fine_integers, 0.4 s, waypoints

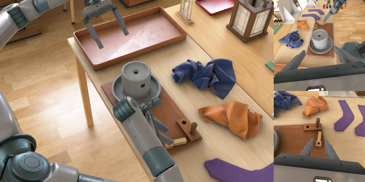R 579 -236 86, 55 -24 -80, -40 -91 0, 48. L 661 222 218, 3 -72 -69, -100 -4 0, 128. Camera 61 -702 1115, 41 52 -75, 79 -62 0
57856,-23551,8605,27973,-5906,9395,4850,66122,22232,21764,17856,-17110,7661,12800

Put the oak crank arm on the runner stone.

57885,-23577,8584,27980,-5893,9390,4850,66188,23472,21760,18137,-16604,7968,12800
